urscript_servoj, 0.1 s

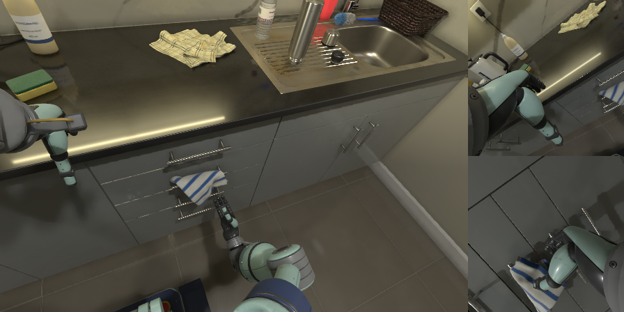R joints 23 42 -94 54 -87 -83 -30, 466 -395 515, 66 22 72, 75 -22 -62, 67, tips 15 6 124, 21 88 125, 4 88 126, -13 89 122. L joints 115 12 -83 108 79 -98 95, 449 -61 974, 0 0 -100, -100 0 0, 96, tips 15 12 123, 21 -106 124, 4 -106 125, -13 -107 122. Torso joints 201. Camera 110 -196 1342, 53 -31 -79, -38 -92 11
servoj([0.4029, 0.7268, -1.6469, 0.9382, -1.5241, -1.4406, -0.5192]) # right
rq_move(77) # right
set_thumb([0.015, 0.006, 0.124]) # right
set_index([0.021, 0.088, 0.125]) # right
set_middle([0.004, 0.088, 0.126]) # right
set_ring([-0.013, 0.089, 0.122]) # right
servoj([2.0032, 0.2013, -1.4410, 1.8818, 1.3838, -1.7181, 1.6535]) # left
rq_move(0) # left
set_thumb([0.015, 0.012, 0.123]) # left
set_index([0.021, -0.106, 0.124]) # left
set_middle([0.004, -0.106, 0.125]) # left
set_ring([-0.013, -0.107, 0.122]) # left
set_torso([0.201])

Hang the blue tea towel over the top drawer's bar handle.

servoj([0.4355, 0.8345, -1.6329, 1.1023, -1.4907, -1.3630, -0.5441]) # right
rq_move(74) # right
set_thumb([0.015, 0.005, 0.124]) # right
set_middle([0.004, 0.089, 0.126]) # right
